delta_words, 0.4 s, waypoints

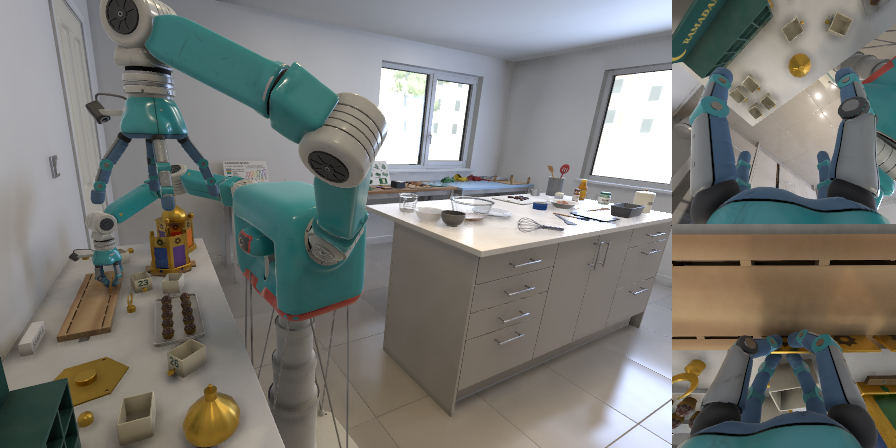R -751 530 1053, 0 100 1, 31 -1 95, 12, tips 0 -12 123, 15 0 123, 0 13 124, -13 0 123. L -246 93 471, 0 100 0, -55 0 83, 126, tips 0 73 123, 73 0 123, 0 -73 123, -73 0 123. Base. Camera 577, 1 27 96, 100 -4 0

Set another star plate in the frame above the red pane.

R right 0 close 8t500503500i492500500m500496500r504500500 L right 0 B500500500
